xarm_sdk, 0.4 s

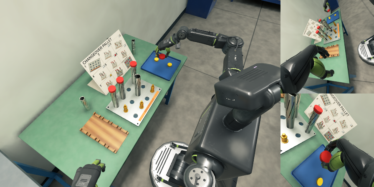R 488 -460 197, 0 -1 -100, 95 32 0, 39, tips 15 19 124, 24 73 125, 5 73 125, -10 43 56, -22 42 51. L 353 386 336, 0 0 -100, -42 91 0, 52, tips 15 -14 124, 24 -80 125, 6 -80 125, -10 -40 66, -22 -39 59. Base. Camera 194 352 977, 28 -48 -83, -86 -50 0
right.set_servo_cartesian([487.5, -459.9, 196.5, -179.9, 0.6, 108.6])
right.set_gripper_position(341)
right.move_thumb(14.7, 19.3, 124.3)
right.move_index(23.9, 72.5, 125.1)
right.move_middle(5.5, 73.1, 124.8)
right.move_ring(-10.1, 43.0, 55.8)
right.move_little(-22.0, 41.5, 50.8)
left.set_servo_cartesian([352.7, 386.3, 335.9, -179.8, 0.1, -155.2])
left.set_gripper_position(457)
left.move_thumb(15.0, -13.5, 124.5)
left.move_index(23.6, -79.9, 125.2)
left.move_middle(6.1, -80.3, 125.0)
left.move_ring(-9.6, -40.4, 66.3)
left.move_little(-21.6, -39.3, 59.5)
base.move(0.0, 0.0, 0.0)

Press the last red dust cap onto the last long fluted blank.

right.set_servo_cartesian([504.2, -364.2, 224.3, -179.6, -0.1, 114.2])
right.set_gripper_position(209)
right.move_thumb(16.5, 49.3, 116.2)
right.move_index(22.0, 56.8, 121.1)
right.move_middle(5.5, 59.1, 119.9)
right.move_ring(-10.2, 43.3, 55.7)
right.move_little(-21.4, 41.7, 51.5)
left.set_servo_cartesian([352.6, 386.6, 336.4, -179.7, 0.1, -155.2])
left.set_gripper_position(460)
left.move_thumb(15.1, -13.2, 123.7)
left.move_index(23.3, -80.0, 124.7)
left.move_middle(6.7, -80.6, 125.6)
left.move_ring(-9.6, -40.4, 66.4)
left.move_little(-21.5, -39.3, 59.5)
base.move(0.0, -0.1, 0.0)
